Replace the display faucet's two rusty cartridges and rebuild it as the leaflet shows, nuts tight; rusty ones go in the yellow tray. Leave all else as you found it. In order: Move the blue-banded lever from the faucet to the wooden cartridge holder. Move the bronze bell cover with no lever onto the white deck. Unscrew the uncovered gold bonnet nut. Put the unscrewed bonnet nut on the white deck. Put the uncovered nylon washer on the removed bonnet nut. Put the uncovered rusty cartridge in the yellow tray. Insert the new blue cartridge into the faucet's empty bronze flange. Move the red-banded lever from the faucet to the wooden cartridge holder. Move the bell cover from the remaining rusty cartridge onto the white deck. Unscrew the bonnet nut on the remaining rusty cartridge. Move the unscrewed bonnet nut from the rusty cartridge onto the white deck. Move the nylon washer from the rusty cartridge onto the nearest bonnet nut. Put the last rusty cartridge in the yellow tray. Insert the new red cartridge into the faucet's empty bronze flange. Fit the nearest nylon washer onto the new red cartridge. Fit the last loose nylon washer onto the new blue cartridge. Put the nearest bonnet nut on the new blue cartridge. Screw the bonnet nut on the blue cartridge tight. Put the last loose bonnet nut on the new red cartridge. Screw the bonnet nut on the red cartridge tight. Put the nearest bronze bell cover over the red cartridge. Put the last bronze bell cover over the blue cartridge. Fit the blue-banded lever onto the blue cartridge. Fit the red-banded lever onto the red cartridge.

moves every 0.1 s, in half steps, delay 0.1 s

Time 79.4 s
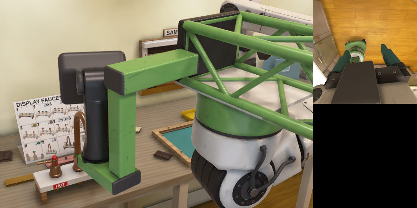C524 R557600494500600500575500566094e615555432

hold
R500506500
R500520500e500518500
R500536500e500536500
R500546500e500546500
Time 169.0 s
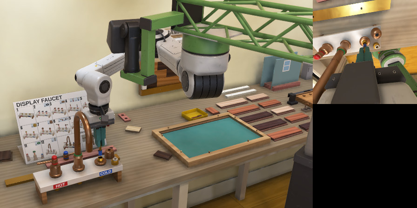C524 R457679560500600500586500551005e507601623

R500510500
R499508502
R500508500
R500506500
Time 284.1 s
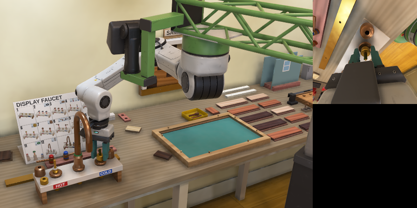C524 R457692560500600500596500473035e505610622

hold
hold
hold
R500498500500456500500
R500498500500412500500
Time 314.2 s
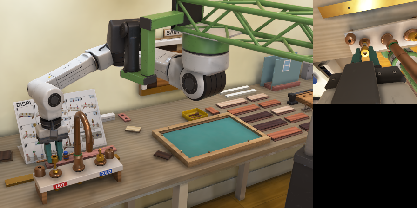C524 R421683539500600500587500550026e473603599

R500508500
R500508500
R500508500
hold
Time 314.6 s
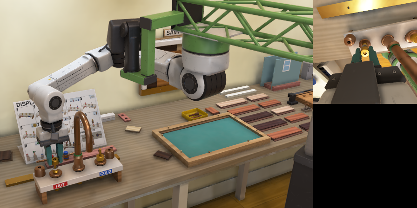C524 R421685539500600500587500550026e473604599

hold
hold
R501514498
R501530498
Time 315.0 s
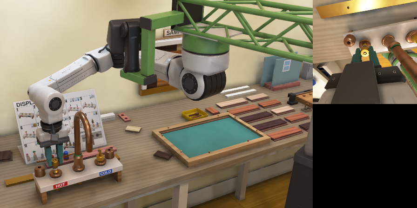C524 R421686539500600500587500550026e473604599

R500532500
R500522500
R500512500
R500504500
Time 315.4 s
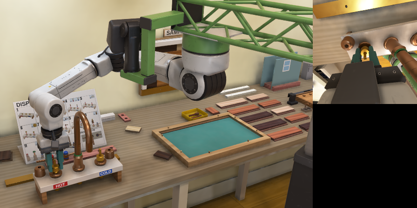C524 R421692539500600500587500550026e472608599

hold
hold
R500504500500544500500
R500504500500588500500e505514504
R500504500499608502500
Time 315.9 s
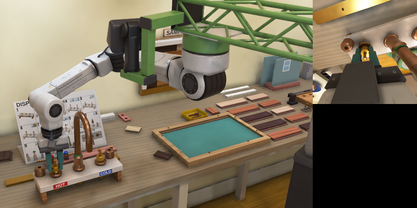C524 R421692539500600500595500531026e472608599

R500504500499610502500
R500504500500610500500
R500504500500610500500
R500504500499610502500
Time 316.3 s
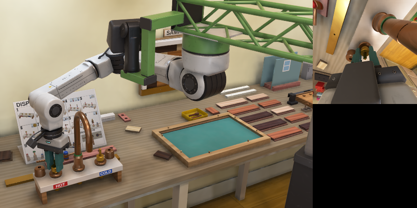C524 R421692539500600500589500455026e473610599

R500504500499610502500
R500504500500610500500
R500504500500610500500
R500504500500610500500
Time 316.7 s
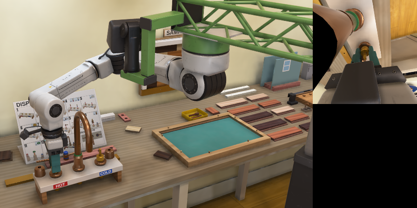C524 R421692539500600500531500405026e473610599

R500504500500610500500
R500502500500610500500
R500502500500610500500
R500502500500612500500
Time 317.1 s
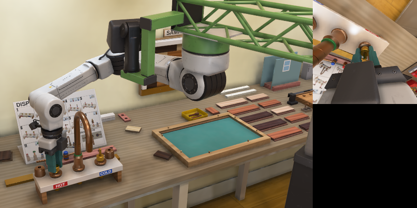C524 R421692539500600500455500411026e473611599

R500502500500612500500
R500502500500610500500
R500502500500610500500
R500502500500610500500
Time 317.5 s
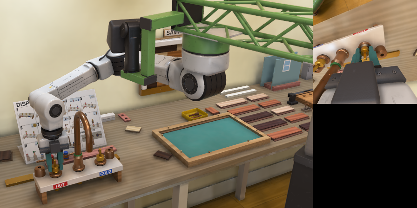C524 R421692539500600500405500470026e473612599

R500502500500604500510
R500502500500568500500
R500502500500524500500
R500502500500464500500
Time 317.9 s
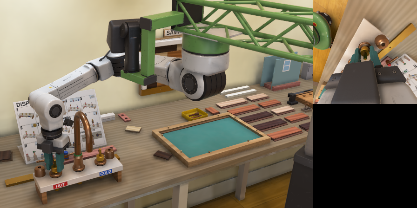C524 R421692539500600500404500528035e473613599

R500500500499418502500
R500498500499396502500
R502498501500392500500
R500500500500390500500
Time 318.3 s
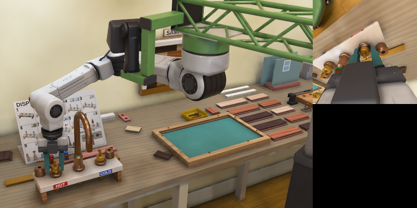C524 R421692539500600500404500471036e474612600

R500500500500390500500
R500498500500392500500
R500498500502392501500
R500500500502392501500
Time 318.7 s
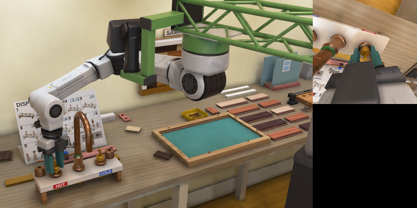C524 R421692539500600500453500412036e473611599

R501500498500390500500
R500500500500390500500
R502498501500392500500
R502498501500392500500
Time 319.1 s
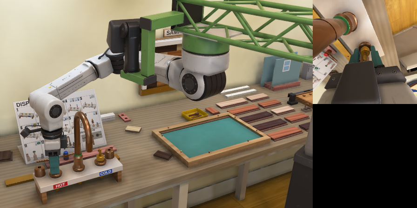C524 R421692539500600500530500405036e473610599

R500500500500390500500
R500500500500390500500
R501500498500392500500
R501498498500392500500
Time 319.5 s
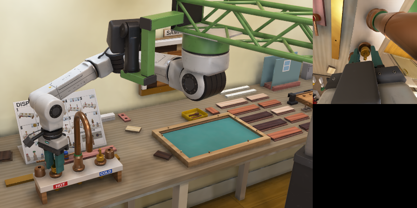C524 R421692539500600500589500455036e473609599

R500498500500390500500
R500498500500390500500
R500500500500392500500
R500500500500392500500
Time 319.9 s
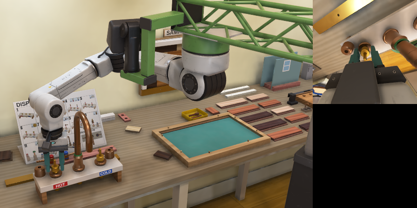C524 R421692539500600500595500532036e472608599

R500500500500392500500
R500500500500390500500
R500500500500390500500
R500500500500392500500
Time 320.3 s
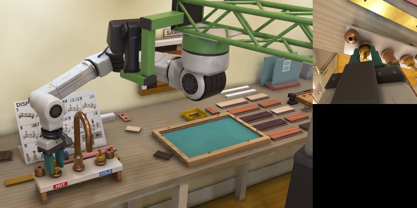C524 R421692539500600500544500590036e472608599

R500498500500398500464
R501498498500432500500
R503500499500472500500
R502500501500494500500
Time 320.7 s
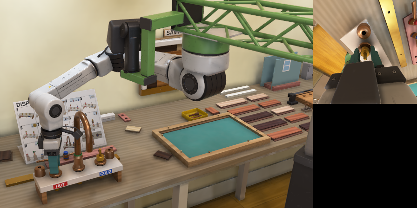C524 R421692539500600500486500599030e472607599

hold
R500500500500500500500
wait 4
R500500500500544500500e500506500
R500500500500588500500
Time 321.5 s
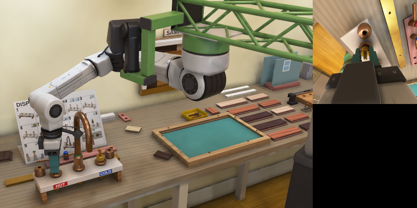C524 R421692539500600500488500599026e472607599

R500500500500608500500
R500500500500610500500
R500500500500608500500
R500500500500608500500
